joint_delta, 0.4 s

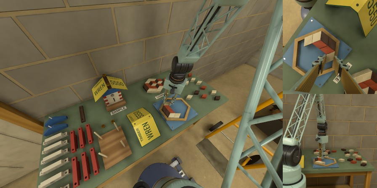R joints -31 30 129 0 21 31, 526 300 53, 0 0 -100, -1 100 0, 33. Torso joints 47. Base. Camera 45 250 671, 54 34 -77, 53 -85 0

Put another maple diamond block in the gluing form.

R501501500500499500513 B500500500
